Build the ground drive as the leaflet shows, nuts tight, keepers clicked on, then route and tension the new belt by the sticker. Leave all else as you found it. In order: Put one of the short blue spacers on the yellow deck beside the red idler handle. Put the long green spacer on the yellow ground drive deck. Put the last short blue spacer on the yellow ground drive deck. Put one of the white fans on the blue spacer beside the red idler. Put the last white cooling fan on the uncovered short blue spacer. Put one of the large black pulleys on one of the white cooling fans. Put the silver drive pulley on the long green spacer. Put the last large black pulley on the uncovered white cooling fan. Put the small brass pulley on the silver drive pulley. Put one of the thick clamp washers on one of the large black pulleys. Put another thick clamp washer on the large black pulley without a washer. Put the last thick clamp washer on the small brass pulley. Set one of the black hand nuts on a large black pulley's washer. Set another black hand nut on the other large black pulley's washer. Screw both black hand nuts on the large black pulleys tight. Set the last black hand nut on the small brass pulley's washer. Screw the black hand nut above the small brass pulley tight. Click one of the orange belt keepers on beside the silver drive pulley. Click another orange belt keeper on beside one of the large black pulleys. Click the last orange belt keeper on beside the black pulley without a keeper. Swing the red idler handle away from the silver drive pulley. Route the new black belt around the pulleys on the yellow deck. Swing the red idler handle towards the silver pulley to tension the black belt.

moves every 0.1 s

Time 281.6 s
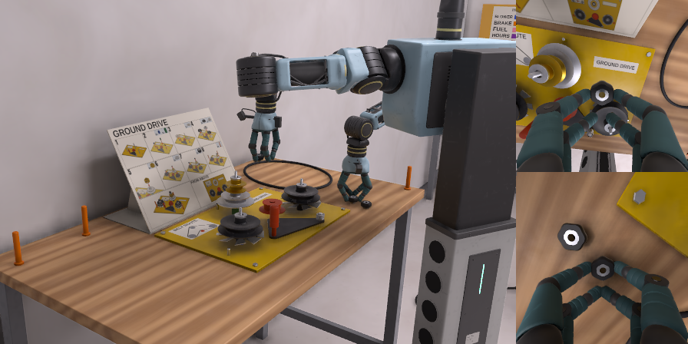C518 R578650655499600500400499507025t519481630i519522631m481505626r481494626e642567687 L506613639500600500547500588027t519522632i519478632m481486630r481514630e498545564

Ri500482494m500500501r500501500
Rt500509498i500483495m500500501r500500501
Ri500485495m500501500r500499500
R502498499t500508498i500486496m500501501r500498501
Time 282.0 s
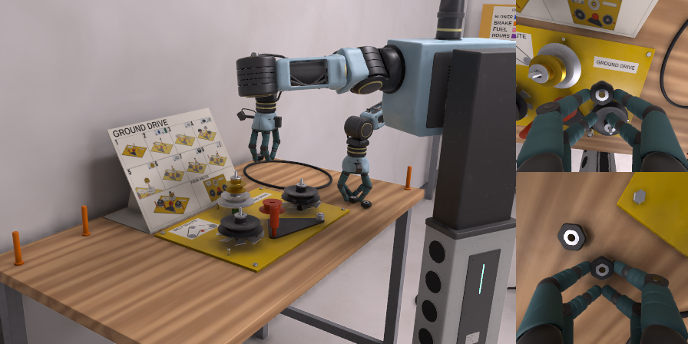C518 R578650655499600500400499507026t519479631i519522631m481506627r481492627e642567687 L506613639500600500547500588027t519522632i519478632m481486630r481514630e498545564

R502492499t500507498i500488496m500503501r500497501 L501494499
R501484499i500489497r500497501e498489503 L501489499
R501470499t500506499m500503501r500497501 L502486499
R501457499 L502486500
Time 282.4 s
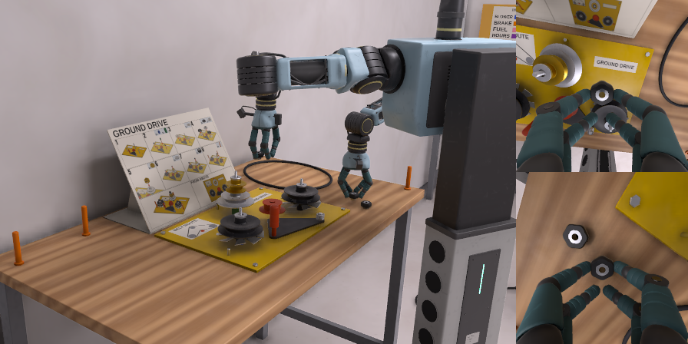C518 R578645655499600500400499507027t519479631i519522631m481509628r481489628e642564688 L506610639500600500547500588027t519522632i519478632m481486630r481514630e498544563

R501447500 L501490500
R501442500t500508497i500487496m500499499r500501499
R501441500t500509497i500486496m500497499r500503499
R501444499t500510497i500485495m500496498r500504498
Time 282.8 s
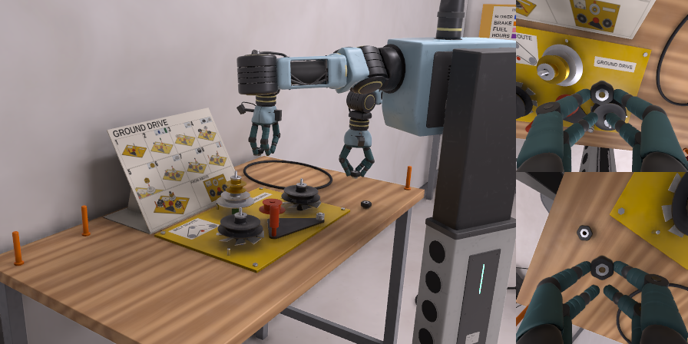C518 R578629655499600500400499507027t519479631i519522631m481509628r481489628e644555691 L506608639500600500547500588027t519522632i519478632m481486630r481514630e498543563

R501455499t500512496i500481493m500494497r500506497 L502499499
R502468499t500514496i500478492m500492497r500508497e499483502
R502482500
Rt500511496i500481493m500498499r500502499
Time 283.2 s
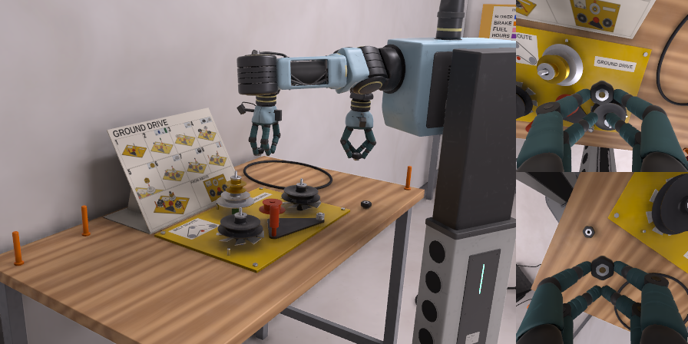C518 R578613655499600500400499507025t519480631i519522631m481505627r481493627e645549692 L506608639500600500547500588027t519522632i519478632m481486630r481514630e499543563

Rt500506499i500489497m500505502r500495502
Rt500503499i500492498m500508503r500492503
R501500499i500493498m500508503r500492503
Rt500504499
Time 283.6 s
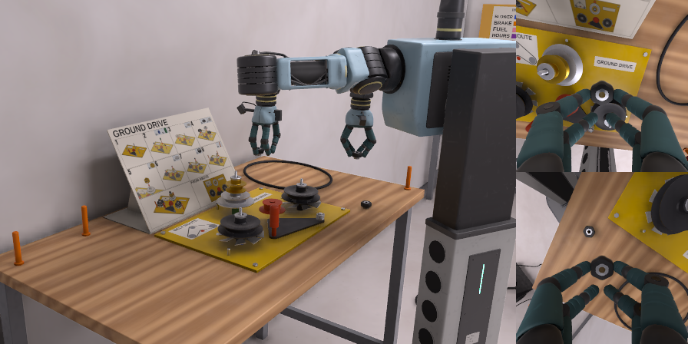C518 R578613655499600500400499507027t519478631i519522631m481511629r481487629e645548693 L506608639500600500547500588027t519522632i519478632m481486630r481514630e498543563

Rt500506499i500491498m500501500r500499500
Rt500509498i500487496m500495498r500505498
Ri500486496m500494498r500506498 B499504500
Rm500496499 B497510500
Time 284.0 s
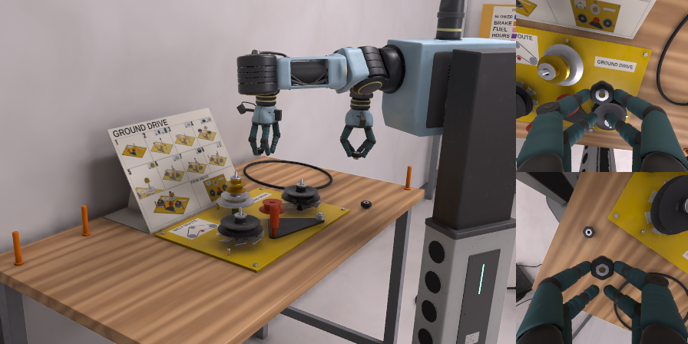C518 R577613654499600500400499507026t519479631i519522631m481509628r481489628e644549692 L506608638500600500547500588027t519522632i519478632m481486630r481514630e498543562

Rt500507498i500488496m500499500r500501500 B494518500
Rt500506498i500490497m500503501r500497501 B491525500
R499499497501500499500t500504499i500492498m500505502r500495502 B489532500
Ri500493498r500495501 B488538501
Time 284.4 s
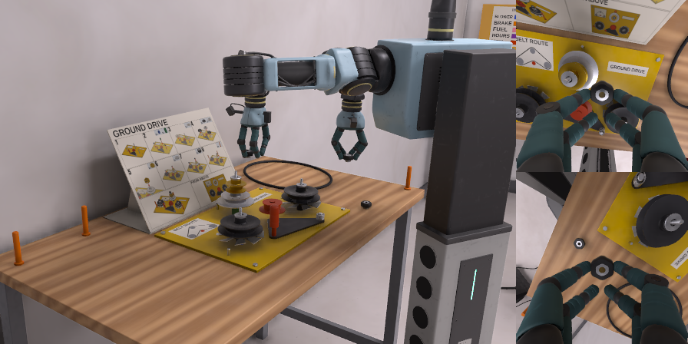C518 R568613646500600500400500507027t519479631i519522631m481511629r481487629e636548685 L497608630500600500547500588027t519522632i519478632m481486630r481514630e490543555

B486543501
Ri500492498m500501500 B484548500
Rt500506499i500491498m500499500r500501500 B482552500
Rt500506498i500489497m500498499r500503499 B481555501
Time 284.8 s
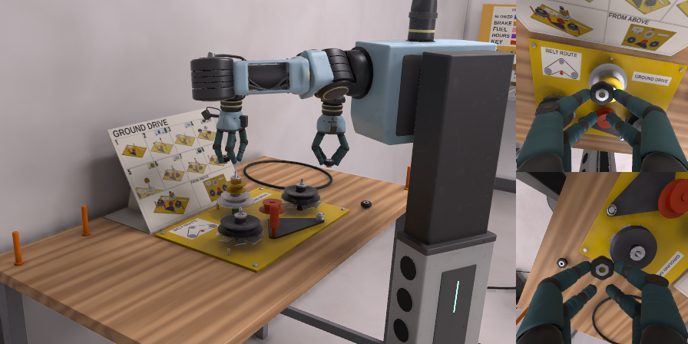C518 R553613633500600500400500507027t519479631i519522631m481513630r481485629e619548670 L482608617500600500547500588027t519522632i519478632m481486630r481514630e474543540

Rt500507498m500497499 B481558501
Rt500506498m500499499 B481560500
Ri500490497r500500501 B480560500
Rm500501500r500499500 B480560501
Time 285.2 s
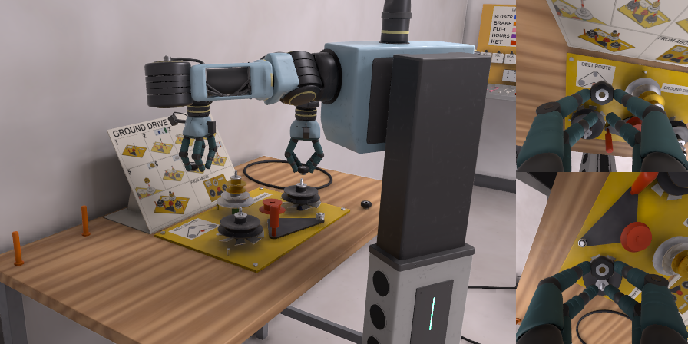C518 R530613612500600500400500507027t519479631i519522631m481511629r481487629e599548652 L458608596500600500547500588027t519522632i519478632m481486630r481514630e454543522

B480559501
B481557500
B482554500
Ri500488497m500498500r500502500 B483551501
